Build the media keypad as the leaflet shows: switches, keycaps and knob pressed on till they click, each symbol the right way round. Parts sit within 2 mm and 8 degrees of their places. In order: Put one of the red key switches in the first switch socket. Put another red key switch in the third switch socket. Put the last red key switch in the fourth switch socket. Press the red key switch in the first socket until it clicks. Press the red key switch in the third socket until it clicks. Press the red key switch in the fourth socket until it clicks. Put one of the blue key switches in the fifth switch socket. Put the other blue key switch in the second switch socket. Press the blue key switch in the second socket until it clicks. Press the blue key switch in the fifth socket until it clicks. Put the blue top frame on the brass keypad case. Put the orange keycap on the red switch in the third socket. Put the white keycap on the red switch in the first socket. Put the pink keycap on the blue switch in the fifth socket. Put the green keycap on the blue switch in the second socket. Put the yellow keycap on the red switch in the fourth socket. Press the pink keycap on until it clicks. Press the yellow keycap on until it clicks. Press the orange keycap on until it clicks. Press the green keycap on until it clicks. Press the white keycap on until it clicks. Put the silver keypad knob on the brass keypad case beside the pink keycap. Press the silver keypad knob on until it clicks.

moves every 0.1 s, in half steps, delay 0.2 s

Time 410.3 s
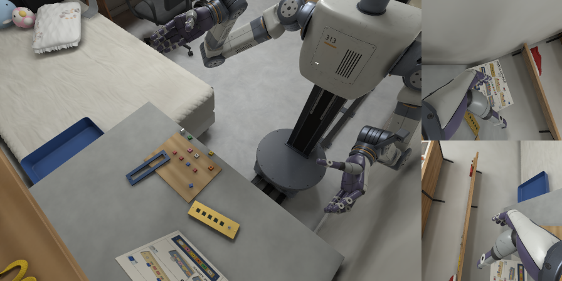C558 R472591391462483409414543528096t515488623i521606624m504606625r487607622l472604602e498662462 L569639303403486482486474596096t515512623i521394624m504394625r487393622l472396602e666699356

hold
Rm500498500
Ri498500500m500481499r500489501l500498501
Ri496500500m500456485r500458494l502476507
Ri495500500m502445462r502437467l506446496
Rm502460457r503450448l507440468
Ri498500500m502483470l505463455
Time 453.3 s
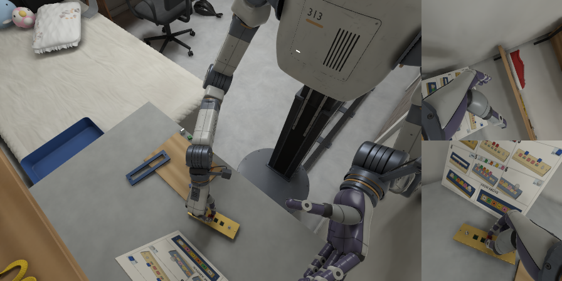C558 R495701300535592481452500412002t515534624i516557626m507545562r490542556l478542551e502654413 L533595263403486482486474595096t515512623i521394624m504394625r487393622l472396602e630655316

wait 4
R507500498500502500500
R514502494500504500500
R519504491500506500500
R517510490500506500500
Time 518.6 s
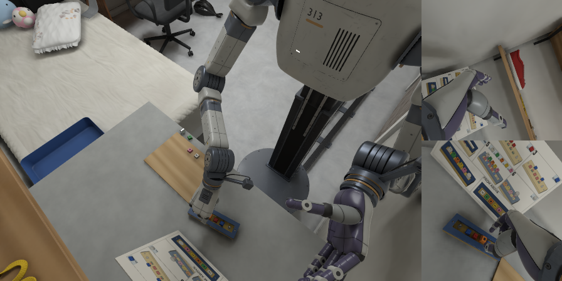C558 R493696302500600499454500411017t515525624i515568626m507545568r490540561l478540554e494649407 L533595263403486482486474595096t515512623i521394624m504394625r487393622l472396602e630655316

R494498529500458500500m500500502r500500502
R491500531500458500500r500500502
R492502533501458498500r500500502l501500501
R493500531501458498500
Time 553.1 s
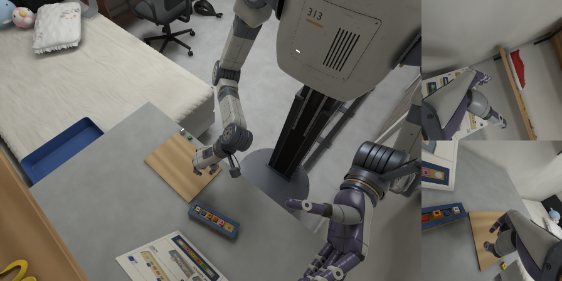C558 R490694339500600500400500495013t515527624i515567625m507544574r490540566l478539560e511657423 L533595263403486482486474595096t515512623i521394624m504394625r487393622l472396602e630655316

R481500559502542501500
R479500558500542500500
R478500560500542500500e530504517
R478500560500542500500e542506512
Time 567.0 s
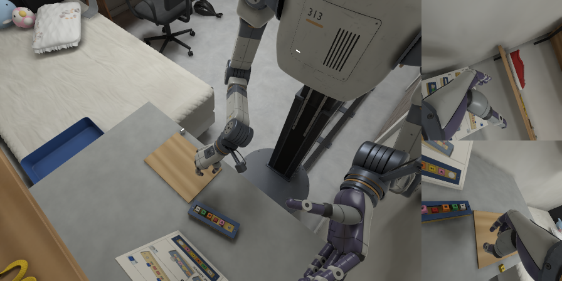C558 R492694339500600499402500481017t515524625i515570625m506543574r490540566l479539560e522659426 L533595263403486482486474595096t515512623i521394624m504394625r487393622l472396602e630655316

R507500554502542501500
R507500554500542500500
R507500554500540500500
R507502556501540498500
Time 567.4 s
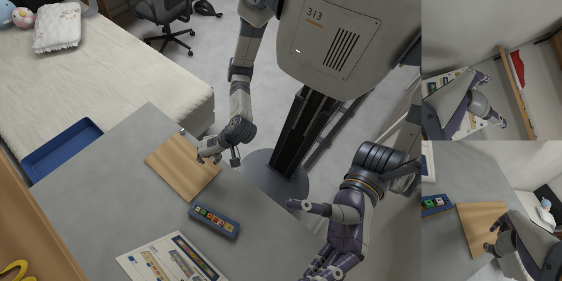C558 R493694349499600500400500508017t515524625i515570625m506543574r490540566l479539560e525659430 L533595263403486482486474595096t515512623i521394624m504394625r487393622l472396602e630655316

R505500556502540499500
R505504554502542501500e530500511
R506510552502540501500
R505522547500534500500
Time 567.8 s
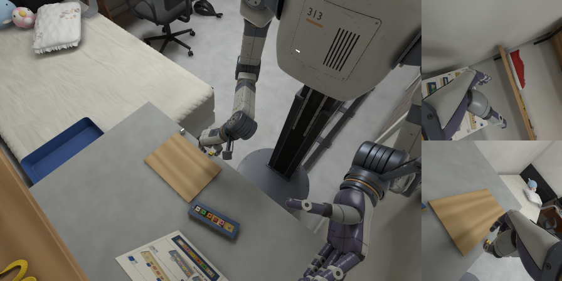C558 R494694360500600500406500534017t515524625i515570625m506543574r490540566l479539560e533659432 L533595263403486482486474595096t515512623i521394624m504394625r487393622l472396602e630655316

R504534537500526500500
R503544526500518500500
R501544511
R501536504500504500500
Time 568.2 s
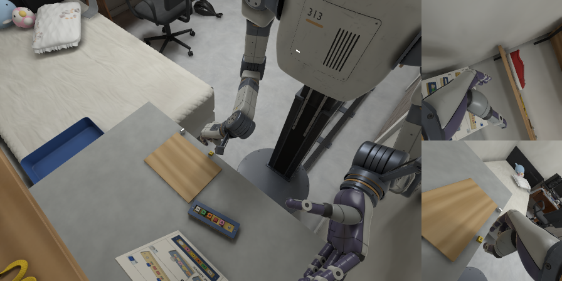C558 R495699368500600500415500553017t515524625i515570625m506543574r490540566l479539560e538658435 L533595263403486482486474595096t515512623i521394624m504394625r487393622l472396602e630655316

R500522500
R500510500
hold
hold
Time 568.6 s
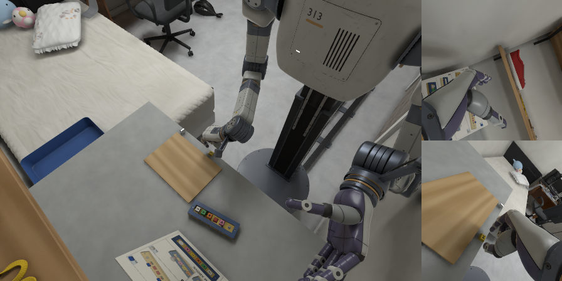C558 R496705369500600500417500556017t515524625i515570625m506543574r490540566l479539560e540658435 L533595263403486482486474595096t515512623i521394624m504394625r487393622l472396602e630655316

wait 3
R495508494500502500500
R493516490500504500500
R493528490
R497532495
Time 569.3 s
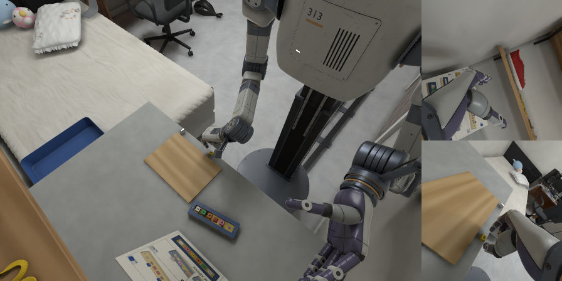C558 R495706369500600500417500556017t515524625i515570625m506543574r490540566l479539560e540658435 L533595263403486482486474595096t515512623i521394624m504394625r487393622l472396602e630655316

R498526499
R500516500500500500500
hold
hold
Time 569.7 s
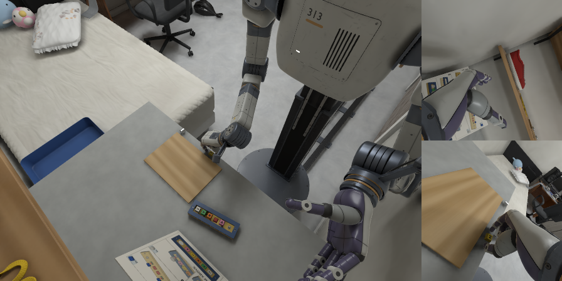C558 R494711368500600500418500557017t515524625i515570625m506543574r490540566l479539560e540659433 L533595263403486482486474595096t515512623i521394624m504394625r487393622l472396602e630655316

hold
R500500500i500499500
R500498500t500506500i500495500
hold
R500498500t500506500i500495500
Rt500505500i500495500
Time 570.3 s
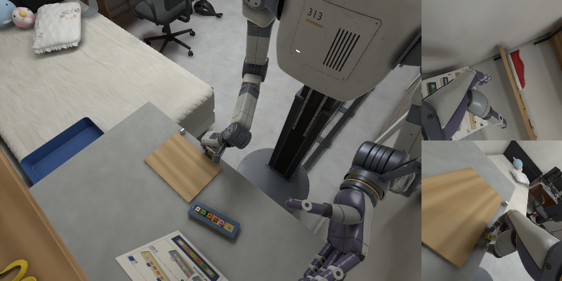C558 R494711367500600500418500557016t515525625i515569625m506543574r490540566l479539560e540659433 L533595263403486482486474595096t515512623i521394624m504394625r487393622l472396602e630655316

Rt500505500i500495500
Rt500505500i501495500
Rt500506500i501494500
Rt501505498i501495498r500500499
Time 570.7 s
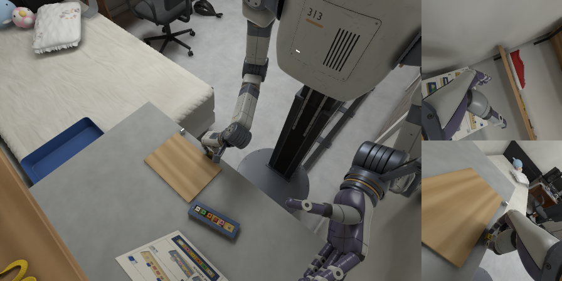C558 R494710367500600500418500557005t515533625i515563626m506543574r490540566l479539560e540659433 L533595263403486482486474595096t515512623i521394624m504394625r487393622l472396602e630655316

Rt501510496i501490496m500500497r500500497l501501498
Rt501515494i502486494
Rm500500497r500500497l501500497
Ri502487496m500500497r500500497l500500497
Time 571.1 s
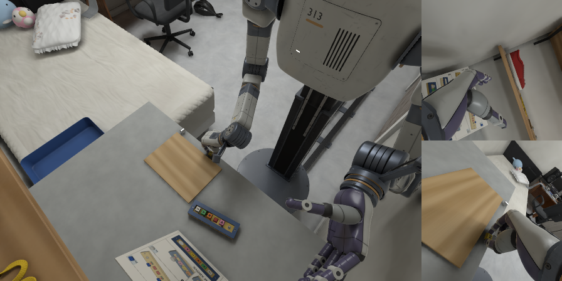C558 R494710367500600500418500557003t515534625i516561625m506544573r490541565l479539559e540659433 L533595263403486482486474595096t515512623i521394624m504394625r487393622l472396602e630655316

Rt502514495m500500497r500500497
Rm500500497r500500497l500500498
Rm500500497r500500497l501501498
hold
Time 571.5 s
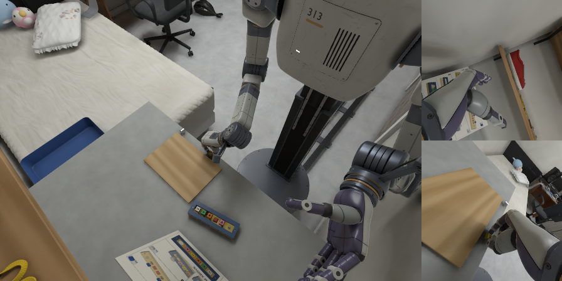C558 R494710367500600500418500557002t515535624i516561625m506544569r490540561l479539555e540659433 L533595263403486482486474595096t515512623i521394624m504394625r487393622l472396602e630655316

R500498500m500500497r500501497l500501498
R500494500e493500502
R500484500m500500497l500501498
R500470500
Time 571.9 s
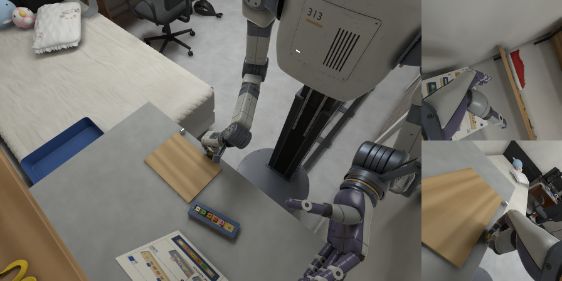C558 R494710367500600500418500557002t515536624i515561625m506544566r490541558l479540553e540659433 L533595263403486482486474595096t515512623i521394624m504394625r487393622l472396602e630655316

R500464500t501513496m500501498r499501499l500501499
R500466500500498500500
R497476497500490500500
R492486491500480500500
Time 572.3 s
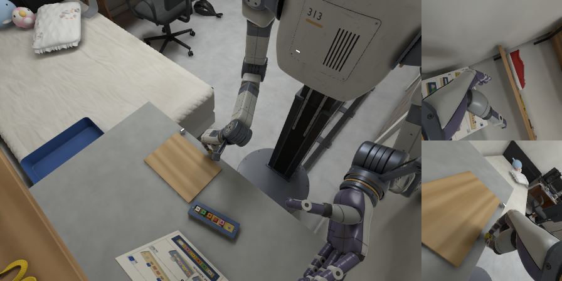C558 R494706367500600500418500557002t515536624i515561625m506544563r490541556l479542551e539659433 L533595263403486482486474595096t515512623i521394624m504394625r487393622l472396602e630655316

R487494488500470500500
R486498485500464500500
R484500483500460500500e457494525
R485500481500458500500e455492526
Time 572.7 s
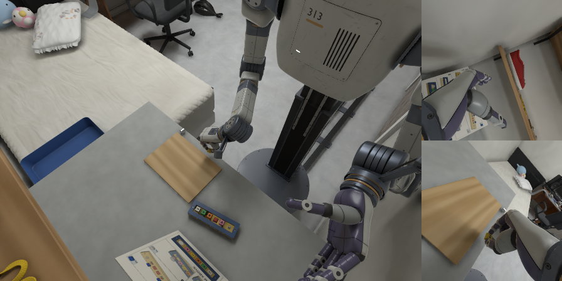C558 R493702366500600500412500548002t515535624i515561625m506545562r490542556l478542551e537658435 L533595263403486482486474595096t515512623i521394624m504394625r487393622l472396602e630655316

R484500483500458500500e455492526
R484500483500458500500e457490527
R484500483500458500500
R482500482500458500500
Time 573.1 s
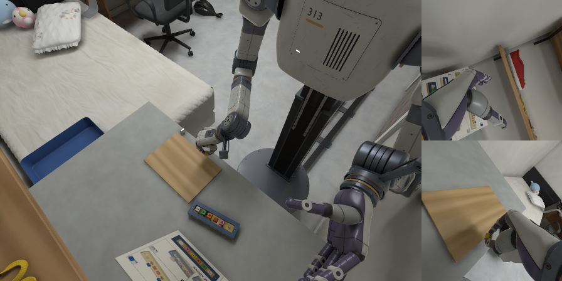C558 R490702363500600500403500523002t515535624i515561625m506545562r490542556l478542551e529657440 L533595263403486482486474595096t515512623i521394624m504394625r487393622l472396602e630655316

R484500483498458499500
R484500483498458499500
R484500483500458500500
R484500483500458500500
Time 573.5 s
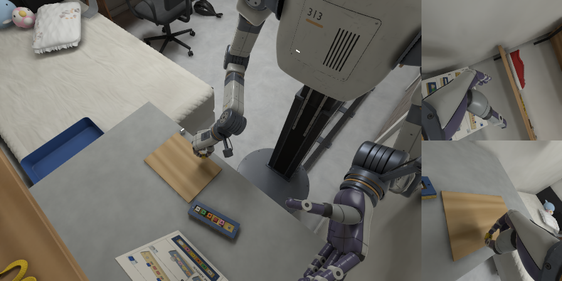C558 R487702360500600500400500496002t515535624i515561625m506545562r490542556l478542551e521655444 L533595263403486482486474595096t515512623i521394624m504394625r487393622l472396602e630655316

R482500482500458500500e444478519
R484500483498458499500e442474519
R482500484498458499500
R484500483498458499500
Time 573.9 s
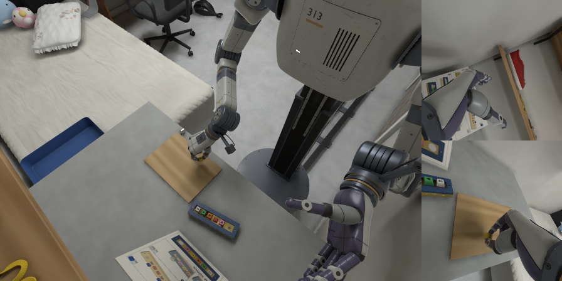C558 R484702356500600500405500468002t515535624i515561625m506545562r490542556l478542551e512652448 L533595263403486482486474595096t515512623i521394624m504394625r487393622l472396602e630655316

R484500483500458500500
R484498483500458500500
R482498484500460500500
R484500483500460500500
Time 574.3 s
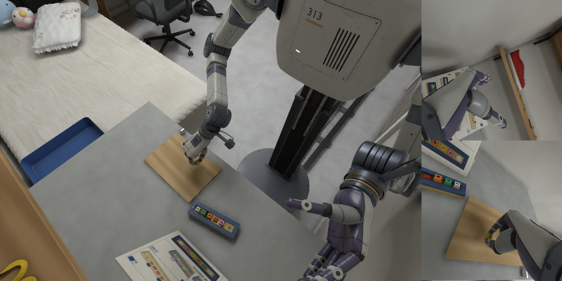C558 R481702353500600500417500444002t515535624i515561625m506545562r490542556l478542551e502647451 L533595263403486482486474595096t515512623i521394624m504394625r487393622l472396602e630655316

R486502485500464500500
R487502488499470498500
R492508491499478498500
R495516494
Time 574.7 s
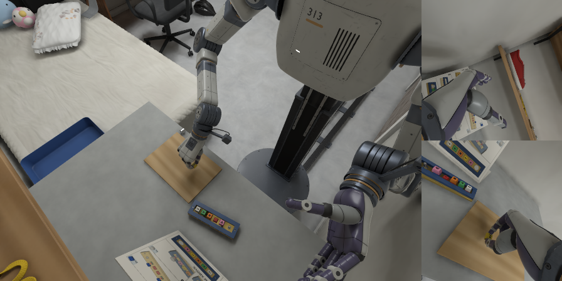C558 R478702350499600500435500424002t515535624i515561625m506545562r490542556l478542551e493642451 L533595263403486482486474595096t515512623i521394624m504394625r487393622l472396602e630655316

R499522498500496500500
R500526500
R502524501
R500516500
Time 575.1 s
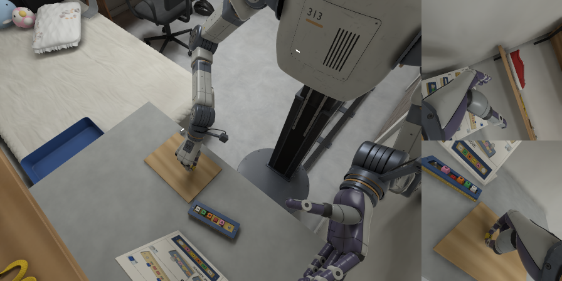C558 R477705349500600500442500418002t515535624i515561625m506545562r490542556l478542551e490640451 L533595263403486482486474595096t515512623i521394624m504394625r487393622l472396602e630655316

R500508500t501507498i501493498
Rt500501500i500499500
Rt500498500i500502500
Rt500496500i500504500
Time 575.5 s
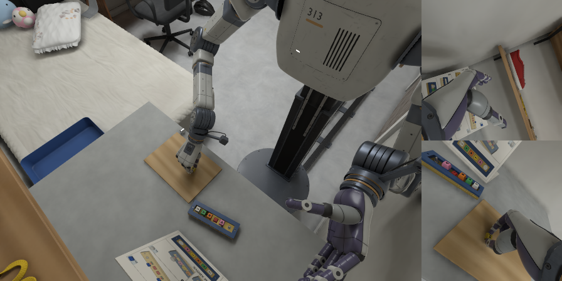C558 R477708349500600500443500418003t515535624i515561625m506545562r490542556l478542551e491641450 L533595263403486482486474595096t515512623i521394624m504394625r487393622l472396602e630655316

Rt500492500i500507500m500500502r500499502l500499501
Rm500497504r501497503l500499503
Ri499503500m500500505r500499506l500499503
Rm500500506r500500504l501498506
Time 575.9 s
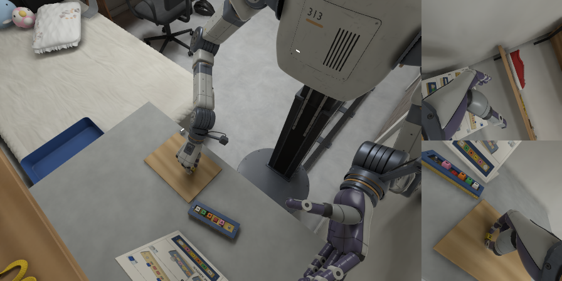C558 R477708349500600500442500418010t515530624i515565626m506545563r490542556l478542551e491641450 L533595263403486482486474595096t515512623i521394624m504394625r487393622l472396602e630655316

Ri500499500m500500503r500499503
Rm500498504r500500502l500500503
Rm500499504r500500502l500500502
Rr500500502
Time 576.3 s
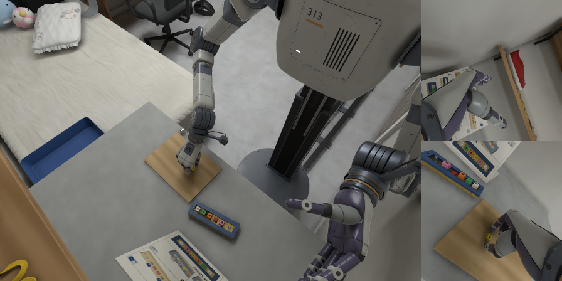C558 R477708349500600500442500418015t515526624i515569626m506544569r490540562l479539557e491641450 L533595263403486482486474595096t515512623i521394624m504394625r487393622l472396602e630655316

Rr500500502
Rm500501502r500500502
hold
R500498500t500498500i500501500
R500488500
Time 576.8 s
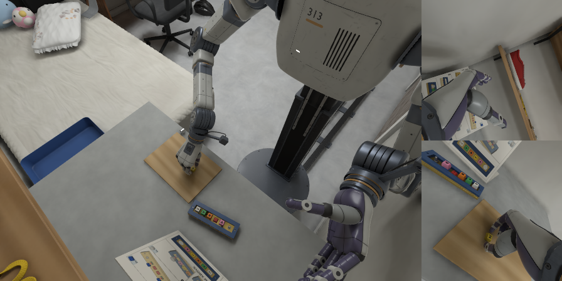C558 R477708349500600500442500418015t515526624i515568626m507543574r490540565l478539559e491641450 L533595263403486482486474595096t515512623i521394624m504394625r487393622l472396602e630655316

R500478500500502500500
R500470500500510500500
R502470501500518500500
R502480501500528500500e521516494
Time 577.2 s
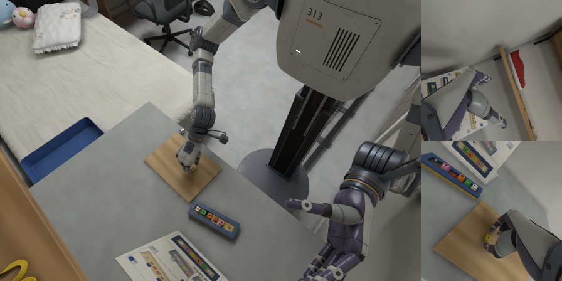C558 R477706349500600500442500419017t515524625i515569626m507543574r490540566l478539559e490640451 L533595263403486482486474595096t515512623i521394624m504394625r487393622l472396602e630655316

R502490501500536500500e531526486
R502500501500542500500e541532481
R500500500500542500500
R500500500500542500500
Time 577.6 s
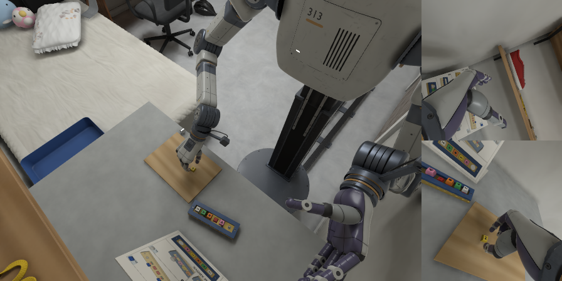C558 R477702349500600500427500431017t515524625i515569626m507543574r490540566l478539559e494643450 L533595263403486482486474595096t515512623i521394624m504394625r487393622l472396602e630655316

R501500502502542501500
R502500501502542501500
R502500501502542501500
R500500500499542502500
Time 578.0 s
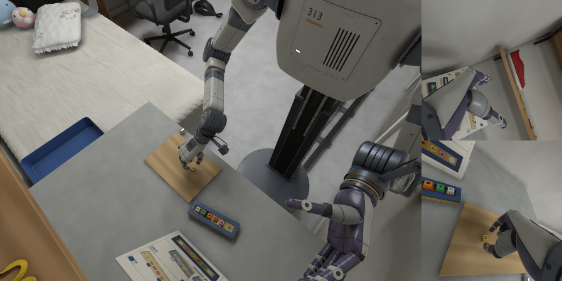C558 R477702349500600500411500454017t515524625i515569626m507543574r490540566l478539559e502649445 L533595263403486482486474595096t515512623i521394624m504394625r487393622l472396602e630655316

R502502501499542502500
R502500501500542500500e534520462
R502500501500542500500
R500500500502544501500
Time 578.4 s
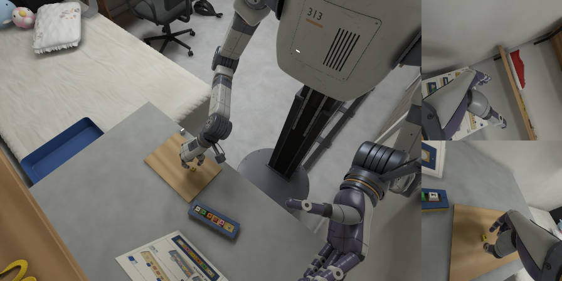C558 R477702349500600499402500480017t515524625i515569626m507543574r490540566l478539559e510654439 L533595263403486482486474595096t515512623i521394624m504394625r487393622l472396602e630655316

R500502500502542501500
R500500500500542500500
R502500501500542500500
R502500501500542500500
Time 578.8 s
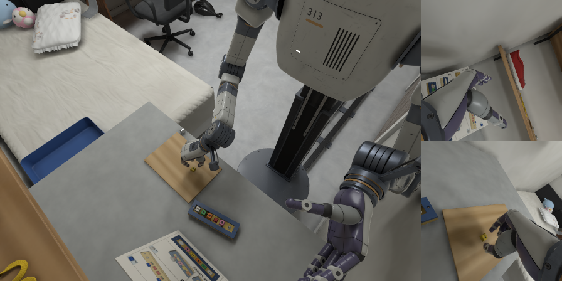C558 R478702349500600500400500507017t515524625i515569626m507543574r490540566l478539559e517657431 L533595263403486482486474595096t515512623i521394624m504394625r487393622l472396602e630655316

R500500500502542501500e520506454
R499502502502542501500
R500502500500542500500
R502504501500536500500
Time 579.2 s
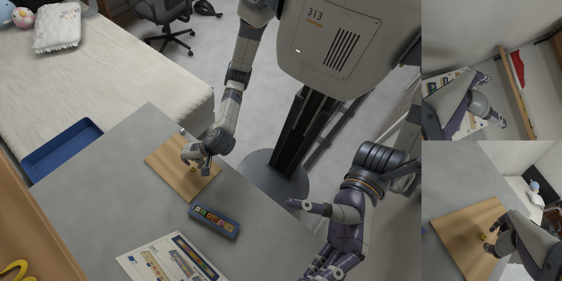C558 R478702350500600500406500534017t515524625i515569626m507543574r490540566l478539559e522659423 L533595263403486482486474595096t515512623i521394624m504394625r487393622l472396602e630655316

R502502501500530500500
R500500500502520501500
R500500500
R500500500500504500500
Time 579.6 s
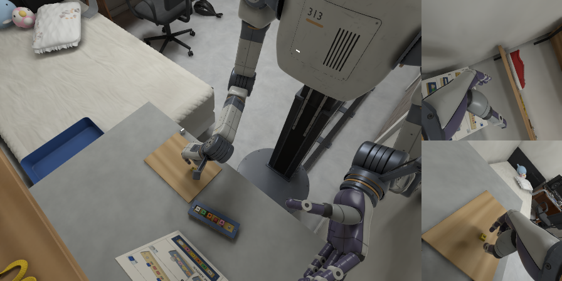C558 R478703350500600500416500555017t515524625i515569626m507543574r490540566l478539559e526660416 L533595263403486482486474595096t515512623i521394624m504394625r487393622l472396602e630655316

hold
hold
hold
hold
R495508496500498500500
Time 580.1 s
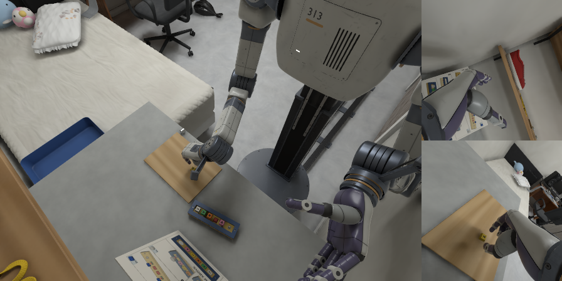C558 R478703350500600500418500557017t515524625i515569626m507543574r490540566l478539559e526660414 L533595263403486482486474595096t515512623i521394624m504394625r487393622l472396602e630655316

R490516493500496500500
R490528493500496500500
R495532496
R500528500
R502516501
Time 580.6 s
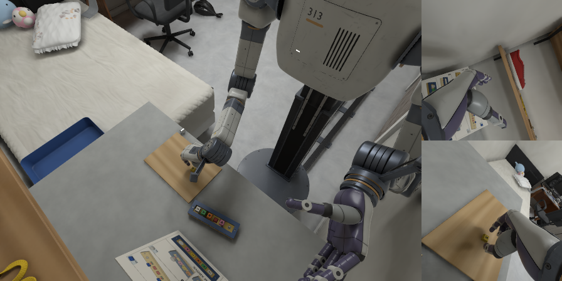C558 R477705349500600500417500556017t515524625i515569626m507543574r490540566l478539559e526660413 L533595263403486482486474595096t515512623i521394624m504394625r487393622l472396602e630655316

hold
Ri500501500
hold
Rt501500500
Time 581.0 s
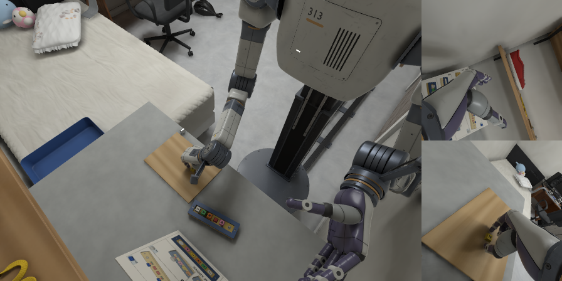C558 R477709349499600500417500556017t515524624i515569626m507543574r490540566l478539559e526660413 L533595263403486482486474595096t515512623i521394624m504394625r487393622l472396602e630655316

hold
R500502500
R500500500t501500500i499500500
R500498500t500505500i499495500
Ri500495500
R500498500t500505500i501494500
Rt500504500i501494500
Rt500504500i500494500
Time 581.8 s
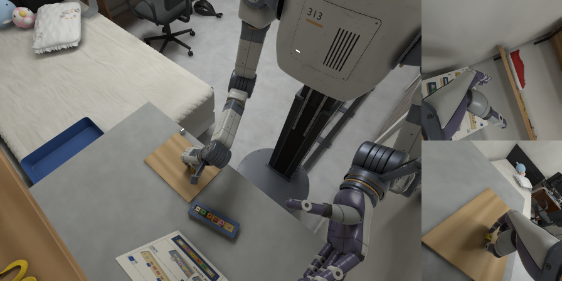C558 R477709349500600500417500556012t515528624i515566626m507543574r490540566l478539559e526660413 L533595263403486482486474595096t515512623i521394624m504394625r487393622l472396602e630655316

Rt500504500i500494500
Rt500505500i501494500
Rt500504499i501494498m500500499
Rt501510497i502489496m500500497r500501498l501500498
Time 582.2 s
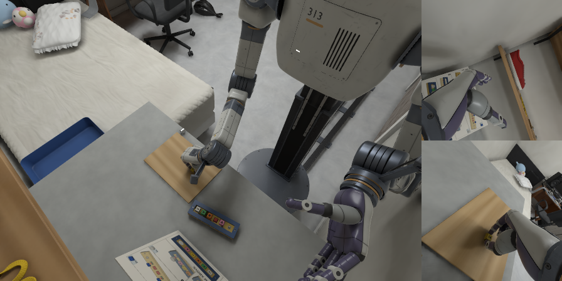C558 R477708349500600500417500556005t515531625i515560626m507543574r490540566l478539559e526660413 L533595263403486482486474595096t515512623i521394624m504394625r487393622l472396602e630655316

Rt501515495i502486494r500500497
Rm500500497r500500497l501500497
Rt502516495i503485495m500500497r500500497
Rm500500497r500500497l501500498
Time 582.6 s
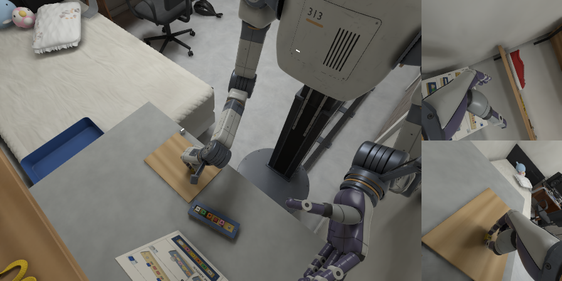C558 R477708349500600500417500556003t515532625i516558625m507544572r490540564l479539558e526660413 L533595263403486482486474595096t515512623i521394624m504394625r487393622l472396602e630655316

Rm500500497r500500497l500500498
hold
R500500500m500500497r500501497l500500498
R500492500
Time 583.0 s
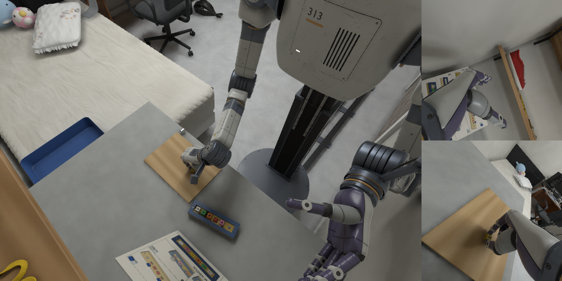C558 R477708349500600500417500556003t515533624i517558626m507544568r490540561l479539555e526660413 L533595263403486482486474595096t515512623i521394624m504394625r487393622l472396602e630655316

R500478500m500500497r500501498l500501498e491500502
R500454500
R501434498500498500500m500501498r499501499
R502434492500492500500
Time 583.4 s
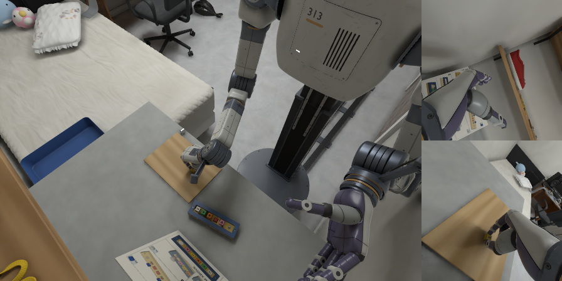C558 R477707349500600500417500556003t515533624i517558626m507544565r490541558l479540553e526660413 L533595263403486482486474595096t515512623i521394624m504394625r487393622l472396602e630655316

R506450485500486500500t503516495m500501499r500501499l500501499
R512472474500476500500
R516490465502466501500
R519498458502460501500r499501499l500501499
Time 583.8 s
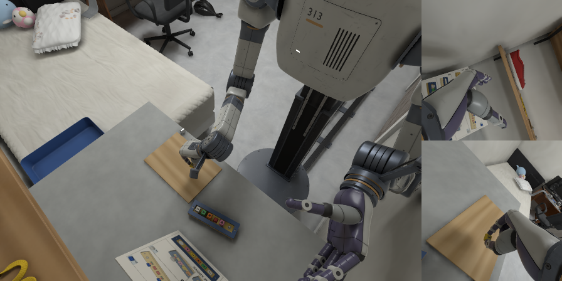C558 R477695347500600500415500552003t515533624i517558626m507545563r490541557l478541552e524659413 L533595263403486482486474595096t515512623i521394624m504394625r487393622l472396602e630655316

R519500456500458500500e480498505
R519500456498458499500e478498504
R519500458498458499500e478496504
R521500458500458500500
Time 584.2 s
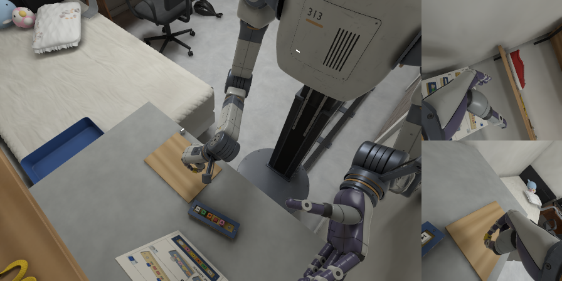C558 R480694340500600500405499531003t515533624i517558626m507545563r490542556l478542551e521659413 L533595263403486482486474595096t515512623i521394624m504394625r487393622l472396602e630655316

R521500456500458500500
R521500456500458500500
R519500456498458499500
R519500458498458499500
